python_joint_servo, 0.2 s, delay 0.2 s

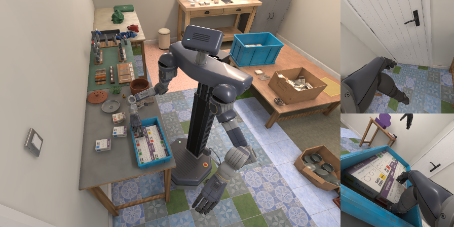R joints 104 29 -99 103 81 -75 -72, 380 -177 41, 15 29 -95, 37 87 32, 69, tips 17 3 124, 23 87 125, 6 87 126, -10 43 56, -22 42 51. L joints 76 58 -43 102 58 -94 13, 463 425 265, 10 -15 -98, -98 -21 -7, 96, tips 15 12 123, 21 -106 124, 4 -106 125, -13 -107 122, -28 -104 102. Torso joints 608. Base. Camera 740 505 1070, -47 -48 -74, -73 68 1
right.servo_j([1.822, 0.502, -1.725, 1.790, 1.406, -1.301, -1.264])
right.gripper.move(0.069)
right.move_thumb(0.017, 0.003, 0.124)
right.move_index(0.023, 0.087, 0.125)
right.move_middle(0.006, 0.087, 0.126)
right.move_ring(-0.010, 0.043, 0.056)
right.move_little(-0.022, 0.042, 0.051)
left.servo_j([1.332, 1.008, -0.753, 1.784, 1.007, -1.637, 0.224])
left.gripper.move(0.096)
left.move_thumb(0.015, 0.012, 0.123)
left.move_index(0.021, -0.106, 0.124)
left.move_middle(0.004, -0.106, 0.125)
left.move_ring(-0.013, -0.107, 0.122)
left.move_little(-0.028, -0.104, 0.102)
torso.move(0.608)
base.move(0.000, 0.000, 0.000)

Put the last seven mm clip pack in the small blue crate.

right.servo_j([1.815, 0.501, -1.721, 1.787, 1.411, -1.303, -1.268])
right.gripper.move(0.083)
right.move_thumb(0.016, -0.005, 0.124)
right.move_index(0.024, 0.097, 0.125)
right.move_middle(0.006, 0.098, 0.125)
right.move_ring(-0.010, 0.042, 0.058)
right.move_little(-0.021, 0.041, 0.051)
left.servo_j([1.333, 1.008, -0.753, 1.785, 1.008, -1.637, 0.224])
